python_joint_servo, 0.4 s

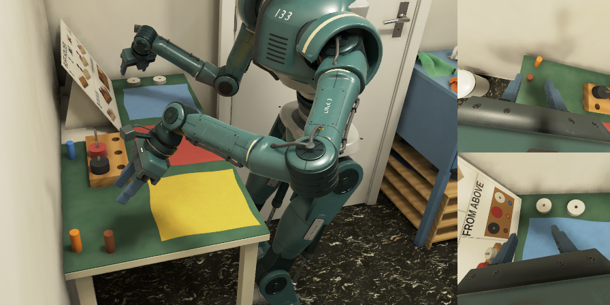R joints 11 14 25 103 -21 -92 -136, 411 -548 892, 17 -61 -78, -97 -26 -1, 69. L joints 64 55 -78 114 -143 68 66, 535 222 953, 64 -2 -77, -1 -100 1, 47. Torso joints 438. Base. Camera 572 1035 1583, -27 -79 -55, -95 30 4
right.servo_j([0.199, 0.250, 0.431, 1.800, -0.359, -1.610, -2.376])
right.gripper.move(0.069)
left.servo_j([1.123, 0.952, -1.365, 1.991, -2.490, 1.178, 1.156])
left.gripper.move(0.047)
torso.move(0.438)
base.move(0.000, 0.000, 0.000)

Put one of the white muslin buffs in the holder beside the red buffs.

right.servo_j([0.240, 0.330, 0.529, 1.592, -0.304, -1.533, -2.338])
